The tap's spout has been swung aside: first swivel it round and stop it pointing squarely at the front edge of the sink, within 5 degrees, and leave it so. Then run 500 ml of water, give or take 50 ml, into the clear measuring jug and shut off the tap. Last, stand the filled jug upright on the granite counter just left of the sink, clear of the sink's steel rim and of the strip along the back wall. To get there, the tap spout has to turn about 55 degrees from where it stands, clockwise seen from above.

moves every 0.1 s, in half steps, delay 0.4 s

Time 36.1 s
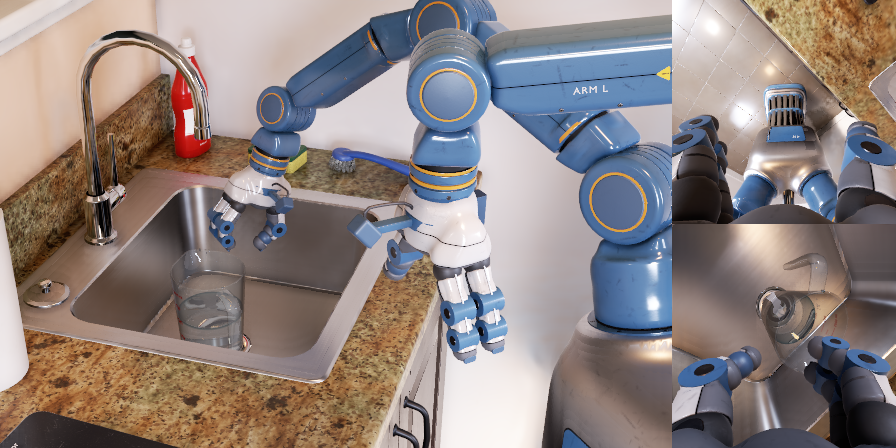C529 R466707610468593483418464457042t500467616i515531617m485532617e542614592 L524634454500600500453500588115t500572616i515429617m485429617e601577448

R496544498t500505500i500495500m500495500
R495546496t500505500i500495500m500495500
R495548496501500497500t500505500i500495500m500495500
R495548496t500505500i500495500m500495500
R496542498500500500500t500505500i500495500m500494500
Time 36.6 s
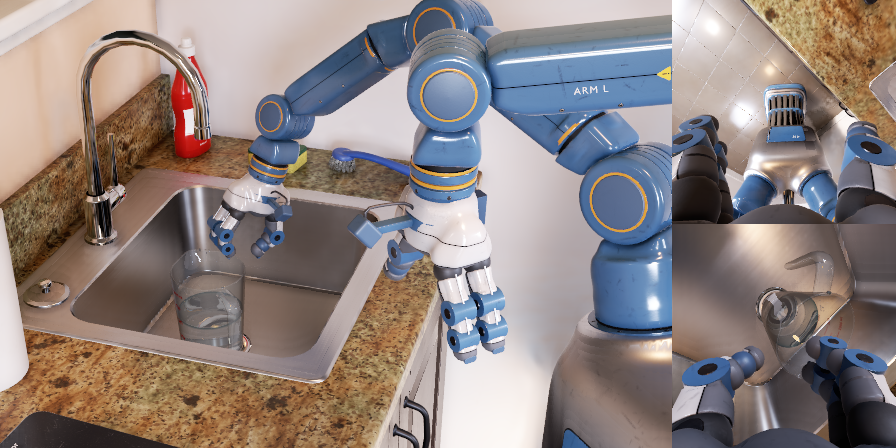C529 R465713610468593483418464456034t500471616i515528617m485528618e540618593 L524634454500600500453500588115t500572616i515429617m485429617e601577448

R497532499t500505500i500495500m500494500
R499518498t500505500i500495500m500494500
Rt500505500i500495500m500494500
Rt500505500i500495500m500494500
Rt500505500i500495500m500493501
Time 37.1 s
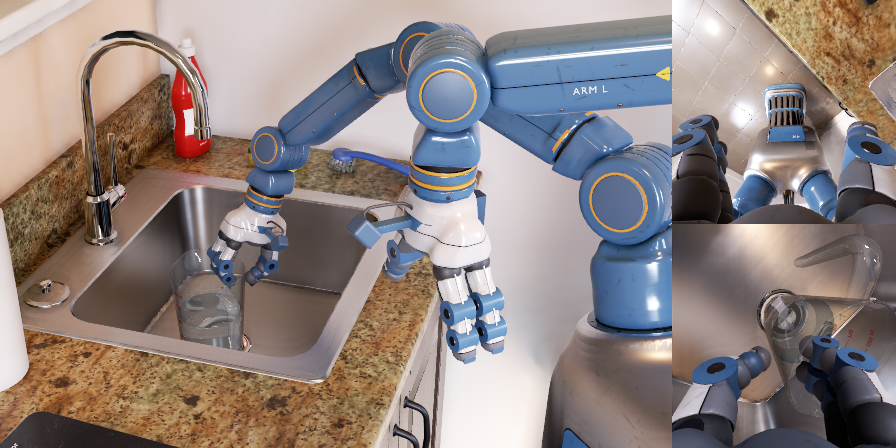C529 R464724609469594483417465456021t500477616i515522617m485521618e537626593 L524634454500600500453500588115t500572616i515429617m485429617e601577448

Rt500505500i500494500m500492502
Rt500501500i500493503m500492501
Ri500493502m500492499
Rt500499499i500492499
Rt500502499i500493498m500497499
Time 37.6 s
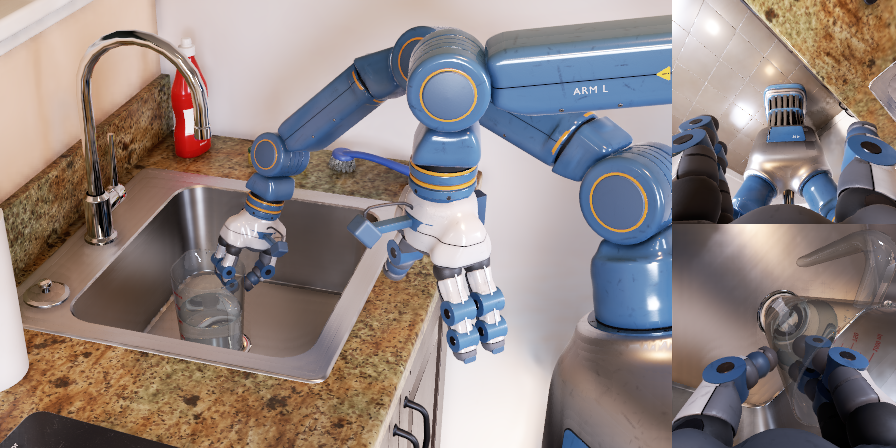C529 R464725609469594483417465456009t500483616i515516618m485514620e537627593 L524633454500600500453500588115t500572616i515429617m485429617e601577448

Rt500511494i500491495m500492496
Rt500519488i500486491m500486491
Rt500520486i500484489m500483489
Rt500516489i500488491m500487492
R500498500t500515490i500488492
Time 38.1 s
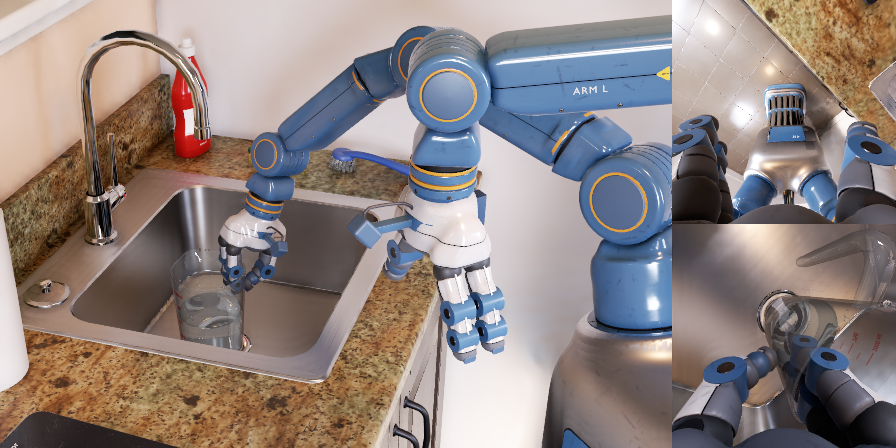C529 R464725609469594483417465456002t500483616i515509620m485509620e537627593 L524634454500600500453500588115t500572616i515429617m485429617e601577448

hold
hold
hold
hold
R500496500
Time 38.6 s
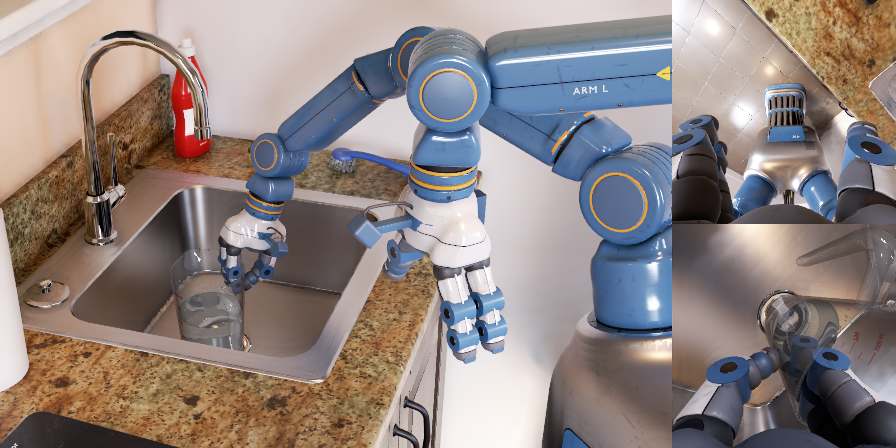C529 R464725609469594483417465456000t500486615i515508619m485508620e537627593 L524633454500600500453500588115t500572616i515429617m485429617e601577448

hold
R500496500
hold
hold
R500480500
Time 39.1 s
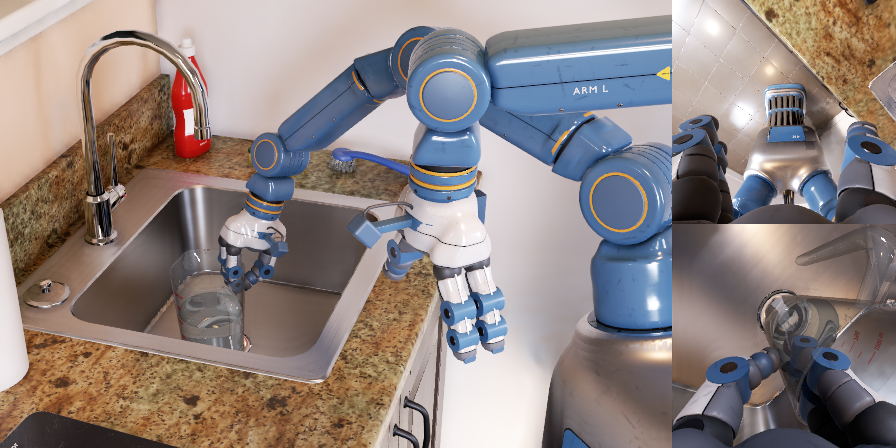C529 R464725609469594483417465456000t500486615i515508619m485508620e537627593 L524634454500600500453500588115t500572616i515429617m485429617e601577448

R502460499
R506438494500498500500t500515490i501486491m499484490
R510422485t500517488i501484489m499482489
R514412476499496503500t500518486i501481487m500481487
R521410467499492503500t500519485i501481486m500480486
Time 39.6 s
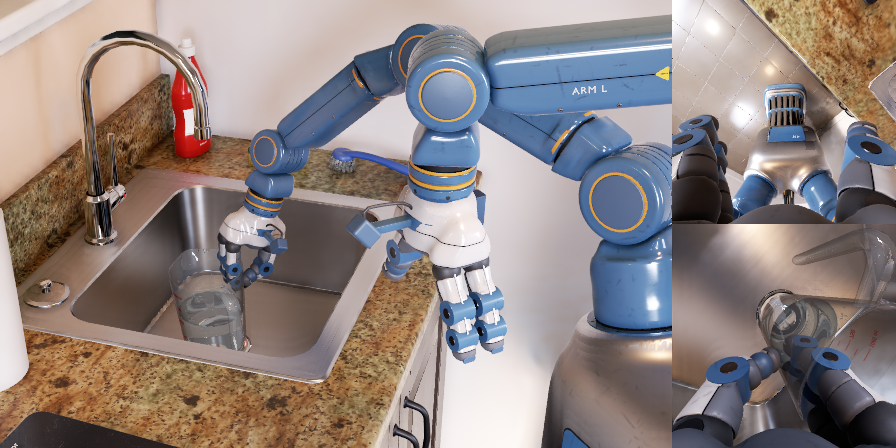C529 R464722609469594484417465456000t500486615i515509619m485509620e537624593 L524634454500600500453500588115t500572616i515429617m485429617e601577448

R523412459498492501500
R525414458498492501500
R526416457498492501500
R525416456498492501500
R524420449498490501500
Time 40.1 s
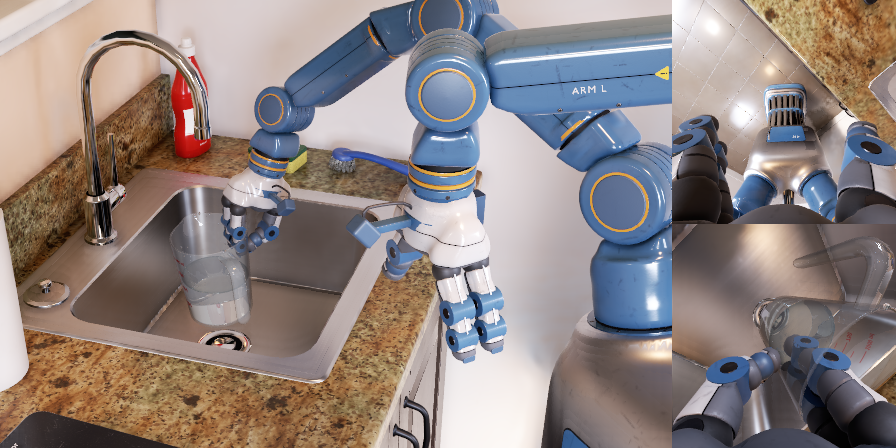C529 R468700601470594482419465452000t500487615i515509619m485508619e544606588 L524634454500600500453500588115t500572616i515429617m485429617e601577448

R525426439498490501500
R523442427498490501500
R522456418498490501500
R520474410498492501500
R514488404499492503500
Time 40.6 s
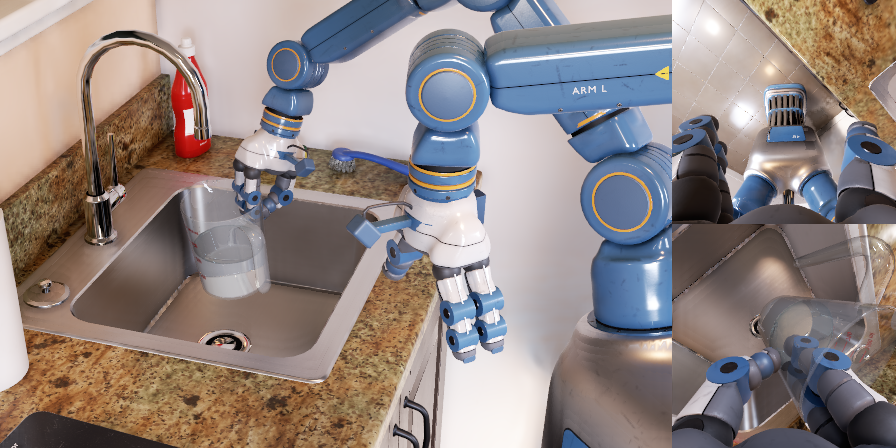C529 R475679588472594480424466445000t500487615i515509619m485508619e555590580 L524634454500600500453500588115t500572616i515429617m485429617e601577448

R513494402498490504500t500518486i502481486m499480486
R515494402497490502500
R516494403497492502500
R514496404498492501500
R513496402498492501500
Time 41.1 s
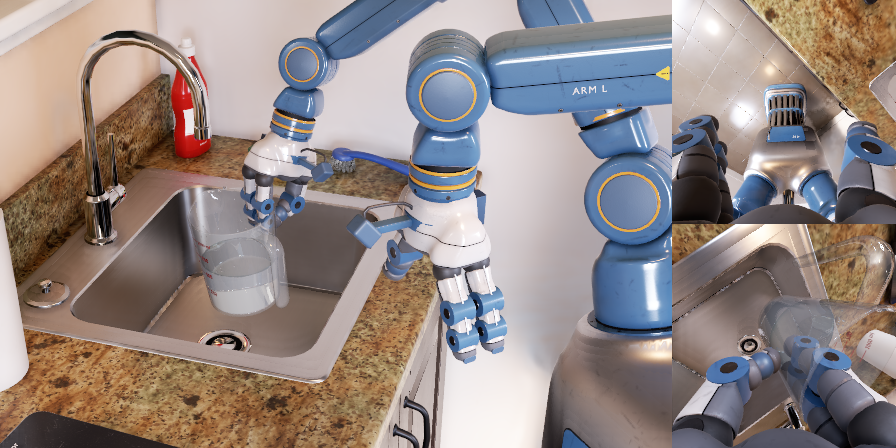C529 R479674563473594477429465439000t500487615i515509619m485508619e560582572 L524634454500600500453500588115t500572616i515429617m485429617e601577448

R515494402498492501500
R515494402499490503500
R516494403499490503500
R516496403497492502500
R514496404497492502500
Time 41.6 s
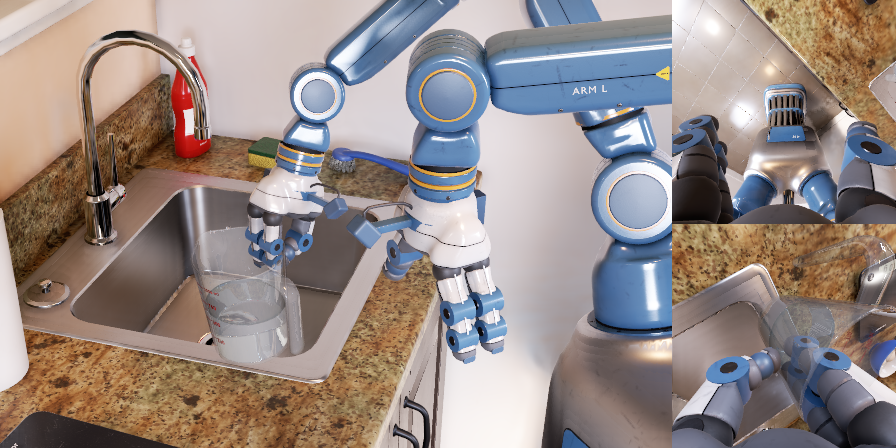C529 R483674536476594475434465434000t500487615i515509619m485508619e559580566 L524634454500600500453500588115t500572616i515429617m485429617e601577448

R515502409498492501500
R512508420498492501500
R508522449
R504534479
R502532496
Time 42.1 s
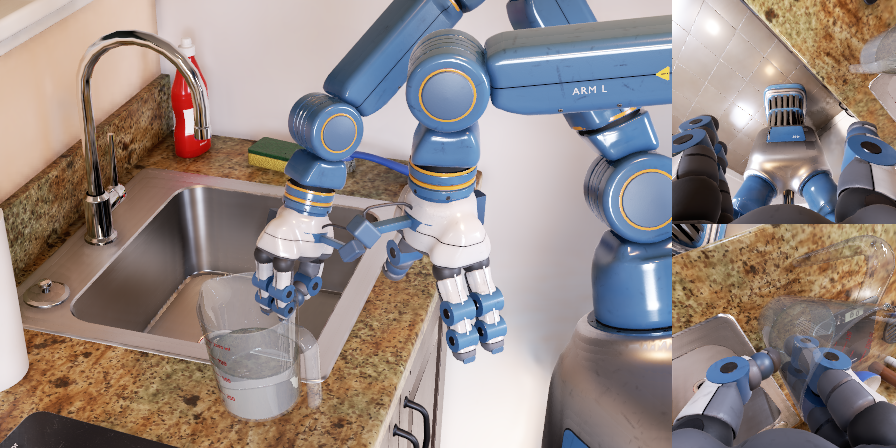C529 R487674509478594473439465428000t500487615i515509619m485508619e554581559 L524634454500600500453500588115t500572616i515429617m485429617e601577448

R503522501
R503510501
Rt500518487i503481486
hold
hold
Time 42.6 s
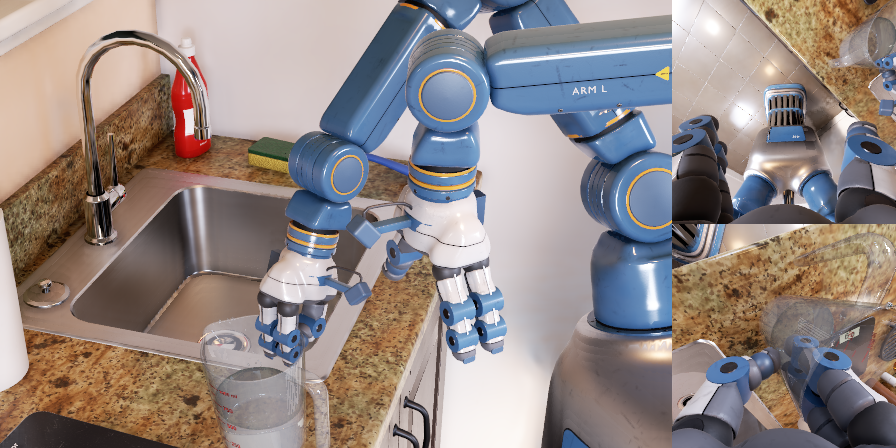C529 R488682502478593472441465428000t500487615i515509619m485508619e548584555 L524633454500600500453500588115t500572616i515429617m485429617e601577448

R500504500t500514491i502485490m499484490
Rt500505497i501495497m499494497
Rt500499500i500501499m500501499
Rt500499500i500503498m500502497
R500500500t500498499i500504498m500503497
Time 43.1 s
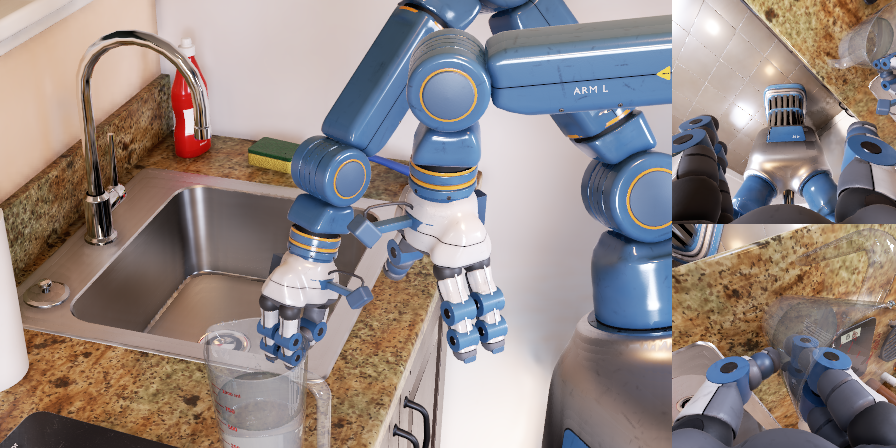C529 R488683502477593472441464428000t500487615i515508619m485508619e548584555 L524633454500600500453500588115t500572616i515429617m485429617e601577448

Rt500498499i500505500m500505499
Rt500494499i500510500m500509498
Rt500487500i500513500m500516500
Rt500481500i500516500m500519500
R503496501t500480501i500518500m500520501
